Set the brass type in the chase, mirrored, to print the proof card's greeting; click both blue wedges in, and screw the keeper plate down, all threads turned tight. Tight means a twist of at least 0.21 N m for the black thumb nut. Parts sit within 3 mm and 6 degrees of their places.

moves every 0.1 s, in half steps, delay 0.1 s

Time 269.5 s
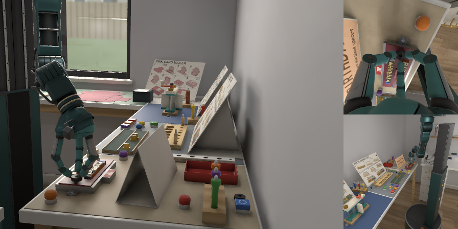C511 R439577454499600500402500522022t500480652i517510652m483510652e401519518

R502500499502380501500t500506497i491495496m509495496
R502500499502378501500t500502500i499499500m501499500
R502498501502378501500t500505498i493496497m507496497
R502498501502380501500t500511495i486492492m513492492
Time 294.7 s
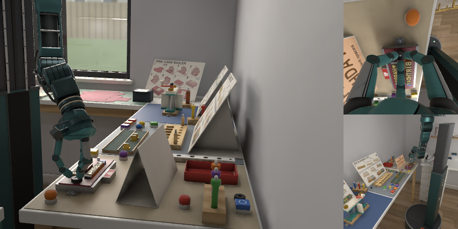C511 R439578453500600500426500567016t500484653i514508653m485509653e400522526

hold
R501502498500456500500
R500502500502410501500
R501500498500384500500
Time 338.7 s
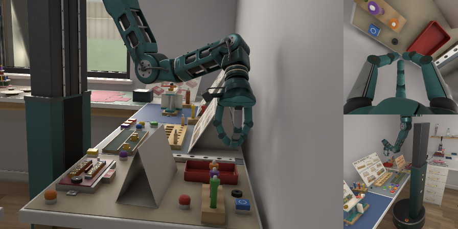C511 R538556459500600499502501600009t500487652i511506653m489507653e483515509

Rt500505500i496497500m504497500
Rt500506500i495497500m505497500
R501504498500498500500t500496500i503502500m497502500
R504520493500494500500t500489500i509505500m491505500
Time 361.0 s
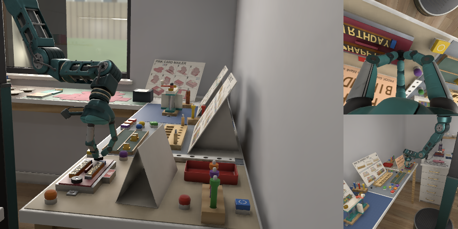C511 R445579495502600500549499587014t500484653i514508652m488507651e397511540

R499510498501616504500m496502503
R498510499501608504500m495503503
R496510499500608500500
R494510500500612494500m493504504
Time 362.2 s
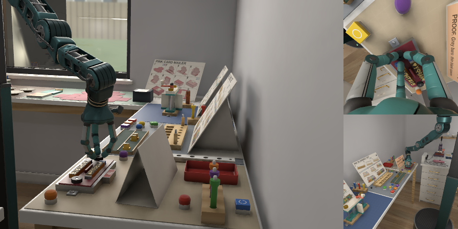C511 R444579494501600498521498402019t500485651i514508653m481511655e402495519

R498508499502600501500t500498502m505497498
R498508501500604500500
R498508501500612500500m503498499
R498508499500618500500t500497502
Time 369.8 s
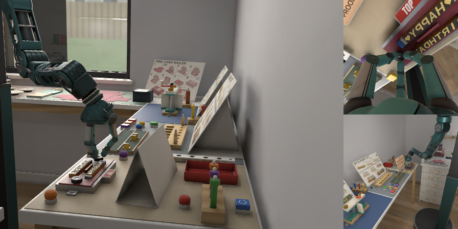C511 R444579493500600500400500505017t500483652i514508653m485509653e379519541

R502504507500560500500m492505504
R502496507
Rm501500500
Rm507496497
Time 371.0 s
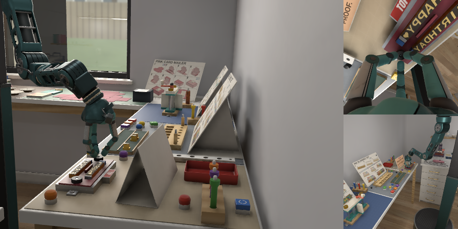C511 R444578495499600500402499478016t500483652i514508653m485508652e382517536

R501500498500384500500
R502500499502384501500
R502498499502384501500
R500498500502384501500
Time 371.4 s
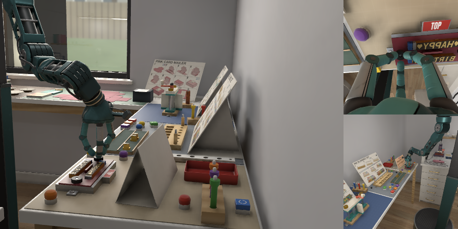C511 R444578494500600499450499413016t500483652i514508653m485508652e392507525

R500498500500382500500
R499498502496384499500
R499498502493384496500
R499500504492384498500
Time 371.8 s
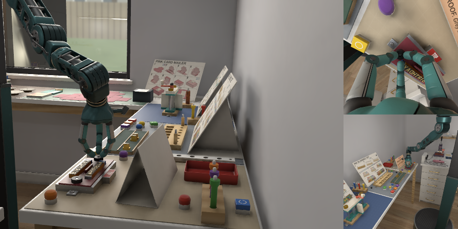C511 R444578494502600498530498405016t500483652i514508653m485508652e404494520

R501498502494384500500
R501500502495384503500
R502500501498382506500
R500502500500384508500
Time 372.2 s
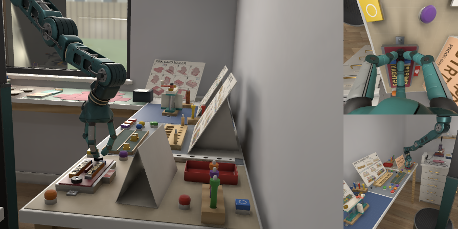C511 R444578494504600498591495458016t500483652i514508653m485508652e410492524

R502500499500384508500
R501500502500384506500
R499500502499384502500
R498500501498384499500
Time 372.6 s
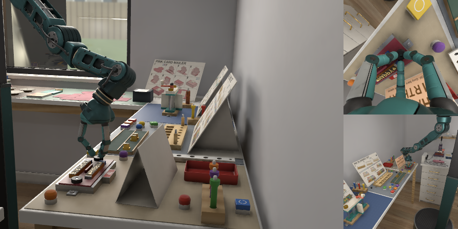C511 R445578494500600501592500538016t500484652i514508653m485508652e405503534

R498502501498384499500
R499500502498382499500
R500500500498384499500
R500502500500384500500
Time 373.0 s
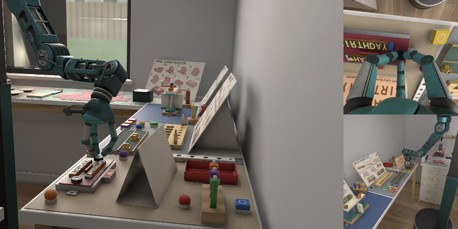C511 R444578494500600501534500594016t500484652i514508653m485508652e391515543

R498502499500384500500
R498500499501386498500
R498500499499396498500
R501508498499434498500
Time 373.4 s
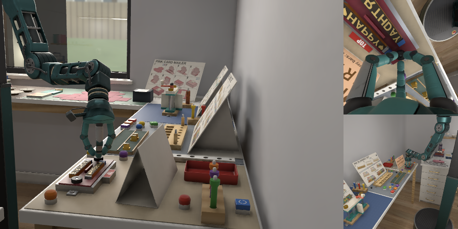C511 R444578494499600501455499589016t500483652i514508653m485508652e381520546

R500516500501480498500
R499516502502536499500
R499512502502580501500
R500512500501606502500
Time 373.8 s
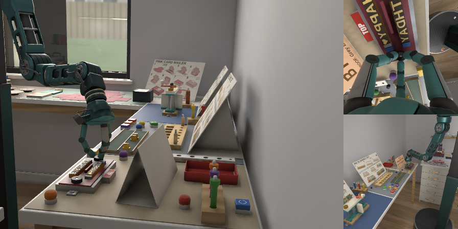C511 R444579495501600501453500588015t500484652i514508653m487508651e382520546

R501510498499616502500m498501502
R501510498499620502500
R501510498499620502500i500500499m497501503
R499510498499620502500
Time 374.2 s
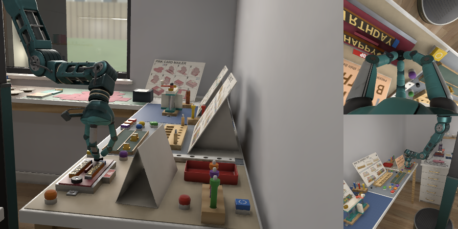C511 R444579495501600501530499595015t500484652i514508653m488507651e394513542

R499510498501620502500m496502504
R497510497501610504500m495503504
R496510499501598504500
R496510499501594502500m493504504
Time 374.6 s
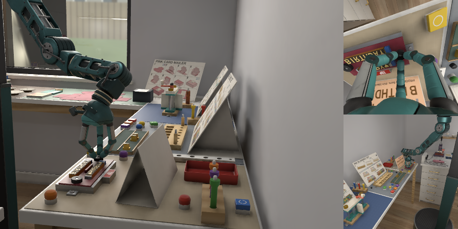C511 R445579494502600500589499546014t500483652i514508652m489506651e407501533

R494510500500602494500t500502501i500500501m492505505
R493510502497612489500m491505505
R495510505499616487500m497502501
R497512503505618491500m502499498
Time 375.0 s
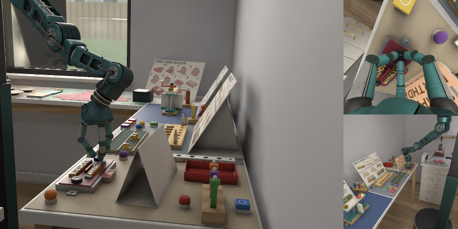C511 R444579494506600495597493476018t500484653i515509653m482510655e408496526

R501512502508620494500m503498497
R504512501511618499500t500498501i499499499
R504512499512618503500
R504512495512616508500
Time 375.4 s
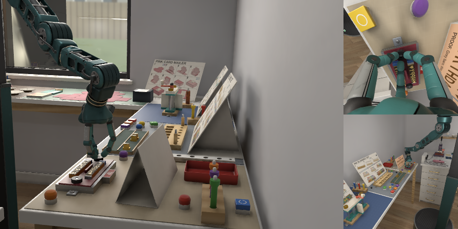C511 R444579495505600496547494412015t500486652i514508653m486508652e404495520

R503510497509604505500t500497501
R501510498506590502500
R498510499502588501500t500498501
R498510499500598500500
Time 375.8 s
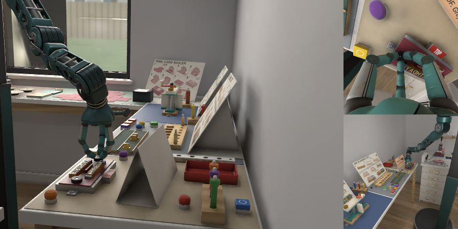C511 R444579494500600500480500402015t500484652i513508652m486508652e395503522

R498510501500610500500t500498502
R499510502500618500500m501500501
R500510500500620500500t500497502
R498510499500618500500
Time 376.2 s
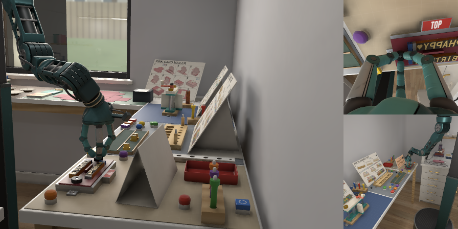C511 R444579494500600500417500444015t500485652i513508652m485508652e384515533

R499510502500616500500
R500510500500612500500t500496501
R502510501500604500500
R502502501500568500500
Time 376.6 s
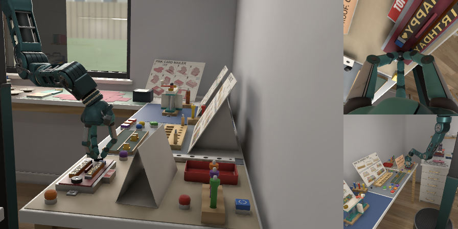C511 R444579494500600500402500521016t500483653i513508652m486508653e378520543

R502494501
R502494499t500501499
R500496500t500502499
Rt500502499
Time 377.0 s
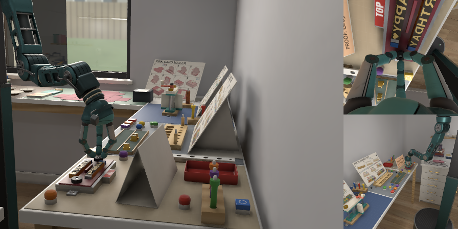C511 R444579494500600500408500540016t500482653i513508652m486508653e378521544

Rt500502500
Rt500501500
hold
R502500501500478500500
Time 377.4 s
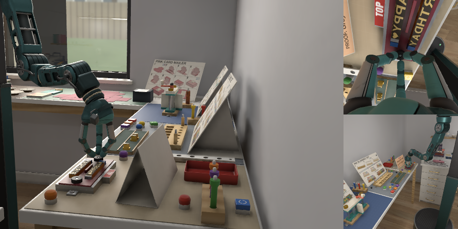C511 R444578494500600500408500540015t500484653i513508652m486508653e378521544

R500500500500436500500
R499500498500402500500
R499500498500386500500
R501500498500384500500
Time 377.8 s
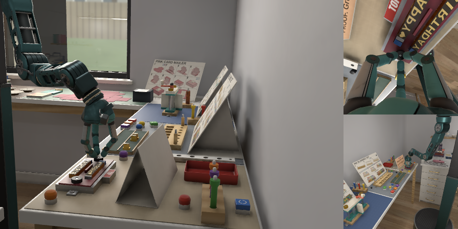C511 R444579494499600500400499492015t500484653i513508652m486508653e380518538

R502500499500384500500
R502500499502384501500
R502498499502384501500
R501498498502384501500
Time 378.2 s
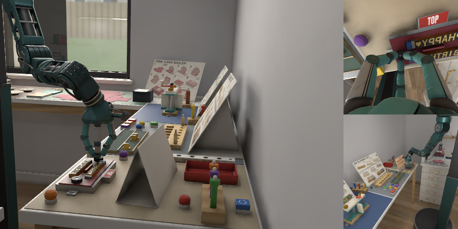C511 R444579494500600499439499421015t500484653i513508652m486508653e390509527

R500500500500384500500
R501498502498384499500
R501498502496382499500
R499498502492384498500
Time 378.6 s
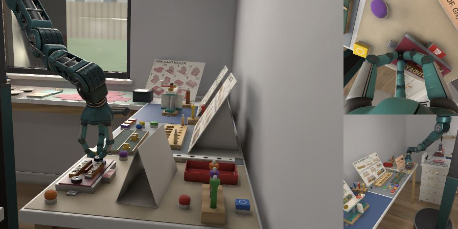C511 R444579494501600499516499401015t500484653i513508652m486508653e403494519

R499498504491384495500
R497500503492384498500
R499500502496384505500
R502500501499384510500
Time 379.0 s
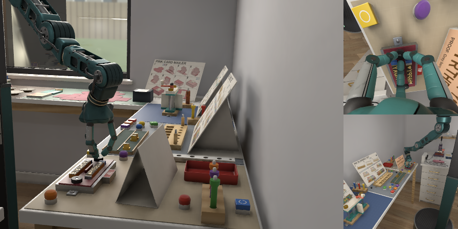C511 R444578494506600497584493445015t500484653i513508652m486508653e409493524

R504500499501384511500
R502502501502384509500
R500502500499384504500
R497500503498384501500
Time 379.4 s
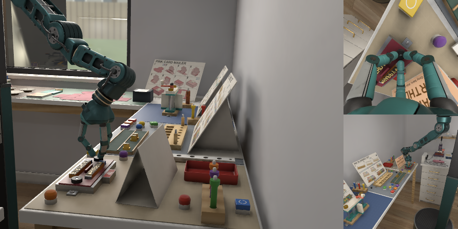C511 R445578494500600501597499524015t500484653i513508652m486508653e407500532

R497500503498382499500
R499500502498384499500
R500502500500384500500
R500502500500384500500
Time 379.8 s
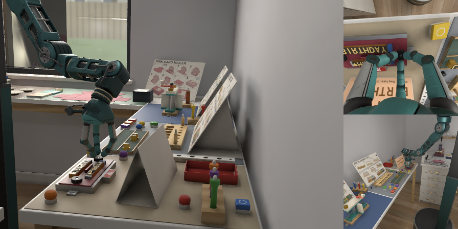C511 R444578494500600500547500588015t500484653i513508652m486508653e394513542

R498500499501384498500
R498500501499384498500
R498500499499388498500
R500504500499406498500
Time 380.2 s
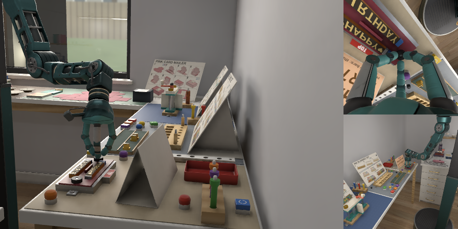C511 R444578495499600501468499595015t500484653i513508652m486508653e382520546

R501512498499446498500
R501516498500496500500
R498514501502552501500
R498514501502590501500
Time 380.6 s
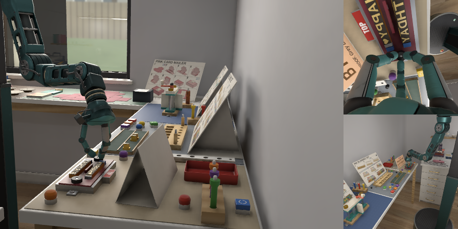C511 R444579494500600500444500583015t500484653i513508652m487508652e381520546

R500514500502608501500i501501501m498501501
R500512500501616502500
R500512500501620502500i502501502
R500512500499620502500m497502502
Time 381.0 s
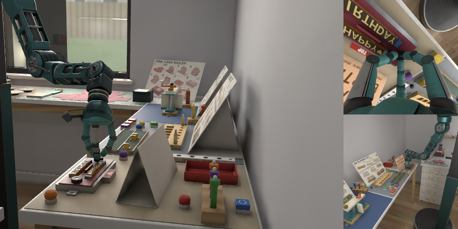C511 R444579495501600501515499599014t500484653i513507651m487507651e391515543

R500512500499618502500i503502502
R501512498499614502500
R501512498501604502500i503502503m496502502
R501512498501594502500
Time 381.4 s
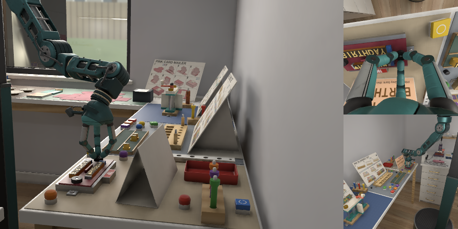C511 R444579494502600500582499557014t500484653i513508651m488507651e404503535

R500512500500592500500i504502503
R498512499498602493500m495503503
R498512499495612488500
R498512499497618489500i505503504m495503503
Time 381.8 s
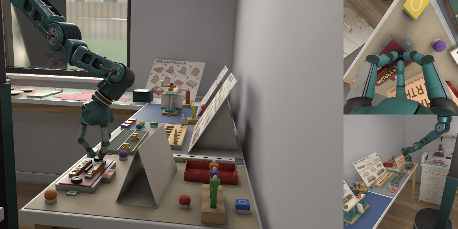C511 R444579495505600498600495494013t500484653i512507651m487507652e409495527

R499512498502618492500i506503504m494503503
R499512498507618496500
R501512498511620499500i507504504
R501514498514618504500
